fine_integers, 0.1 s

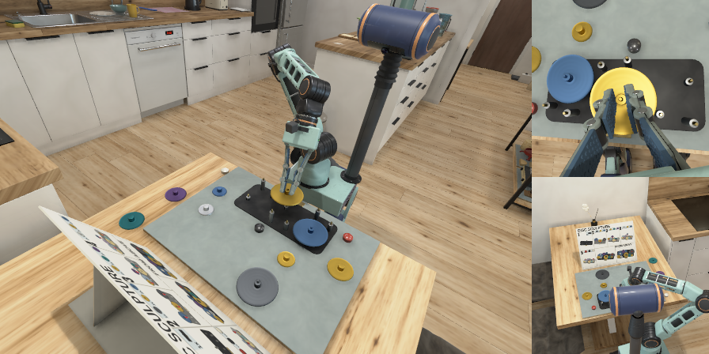R 354 41 866, 48 11 -87, 22 -98 0, 15. Base. Camera 931 282 1372, -69 -38 -61, -54 84 9
35412,4063,86570,-29665,-3280,-7754,1489,0,0,0

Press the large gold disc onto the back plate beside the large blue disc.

35164,4270,86473,-29624,-3289,-7673,0,4,-2,0
